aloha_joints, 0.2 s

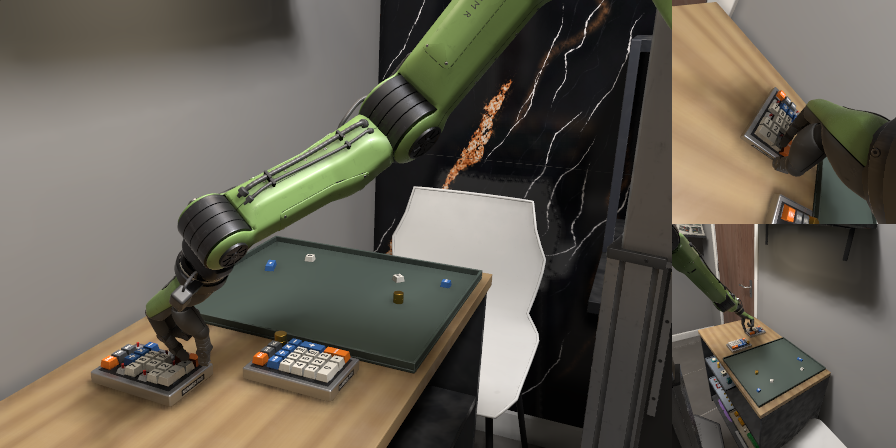R joints 7 34 60 -75 70, 350 -541 51, -29 6 -96, 13 -99 -10, 10, tips 15 28 124, 15 63 125, 6 44 74, -10 40 66. Torso joints 873. Base. Camera 886 102 500, -76 -57 -31, -60 80 1
[0.119, 0.596, 1.053, -1.307, 1.222, 0.10, 0.015, 0.028, 0.124, 0.015, 0.063, 0.125, 0.006, 0.044, 0.074, -0.010, 0.040, 0.066, 0.873, 0.000, 0.000, 0.000]

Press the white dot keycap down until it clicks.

[0.121, 0.591, 1.045, -1.305, 1.219, 0.14, 0.015, 0.025, 0.124, 0.015, 0.069, 0.125, 0.006, 0.044, 0.075, -0.010, 0.040, 0.066, 0.873, 0.000, 0.000, 0.000]
